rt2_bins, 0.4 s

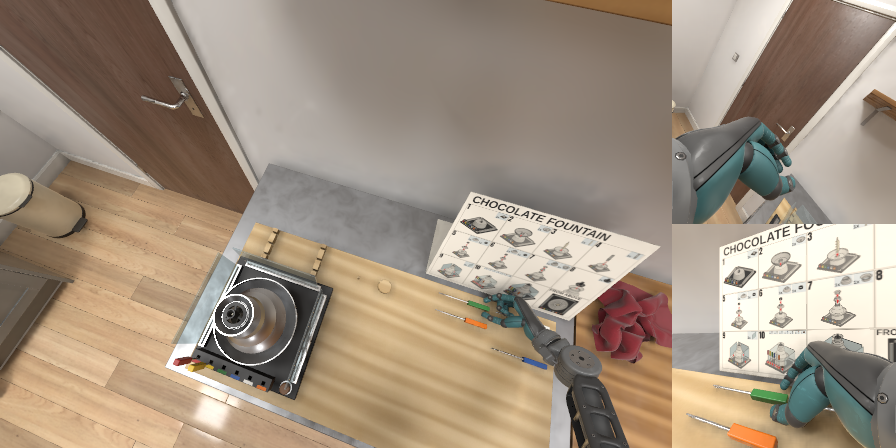R 297 -433 29, 21 64 -74, 95 -31 -1, 14, tips 16 26 125, 15 66 126, 6 44 74, -10 40 66. L 158 490 467, 53 -77 -34, -82 -57 0, 14, tips 15 -32 124, 21 -61 125, 4 -61 125, -13 -61 122. Base. Head 0 68. Camera 217 0 870, 37 0 -93, 0 -100 0

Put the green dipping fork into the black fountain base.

0 128 128 129 128 128 128 245 128 134 128 129 122 128 128 128 128 128 128 128 128 128 128 128 128 128 217 128 128 128 128 128 128 128 128 128 128 128 128 128 128 128 128 128
